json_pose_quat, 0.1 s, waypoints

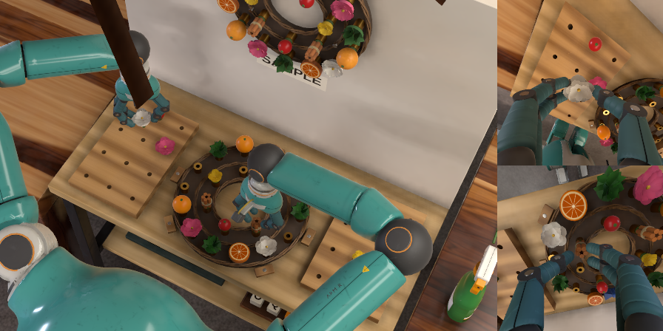R 428 -66 905, 1 5 -100, 17 98 5, 18, tips 0 -17 144, 12 17 146, -12 18 146. L 510 260 939, 1 0 -100, 50 -86 0, 31, tips 0 24 145, 12 -24 146, -12 -24 146. Base. Camera -286 -397 2428, 46 23 -86, 47 -88 2
{"right": {"position": [0.428, -0.066, 0.905], "rotation": [0.001, 0.085, 0.996, 0.026], "gripper": 0.018, "thumb": [0.000, -0.017, 0.144], "index": [0.012, 0.017, 0.146], "middle": [-0.012, 0.018, 0.146]}, "left": {"position": [0.510, 0.260, 0.939], "rotation": [0.000, -0.965, -0.260, -0.003], "gripper": 0.031, "thumb": [0.000, 0.024, 0.145], "index": [0.012, -0.024, 0.146], "middle": [-0.012, -0.024, 0.146]}, "base": [0.000, 0.000, 0.000]}

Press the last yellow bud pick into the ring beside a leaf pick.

{"right": {"position": [0.431, -0.086, 0.930], "rotation": [-0.001, 0.085, 0.996, 0.024], "gripper": 0.027, "thumb": [0.000, -0.022, 0.145], "index": [0.012, 0.021, 0.145], "middle": [-0.012, 0.022, 0.145]}, "left": {"position": [0.508, 0.236, 0.950], "rotation": [0.001, -0.965, -0.261, -0.002], "gripper": 0.016, "thumb": [0.000, 0.014, 0.142], "index": [0.012, -0.015, 0.143], "middle": [-0.012, -0.016, 0.144]}, "base": [0.000, 0.000, 0.001]}
